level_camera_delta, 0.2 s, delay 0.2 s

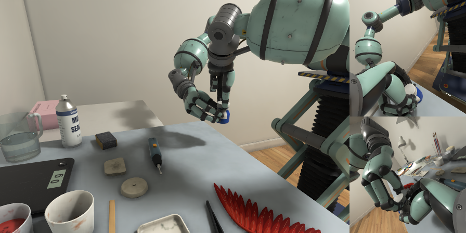R 131 187 540, 82 41 -40, -44 0 -90, 34, tips 17 19 125, 24 68 125, 6 69 124, -10 43 56. L 138 151 541, 4 100 2, -15 3 -99, 26, tips 18 -24 125, 23 -66 125, 6 -65 125, -10 -43 55. Camera 283, 0 34 94, 100 -1 0

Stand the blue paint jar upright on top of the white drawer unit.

R500500500500499500485t501531490i498487497m500490497r500500500 L500498500500479500502t500501500i500499500m500499500r500500500
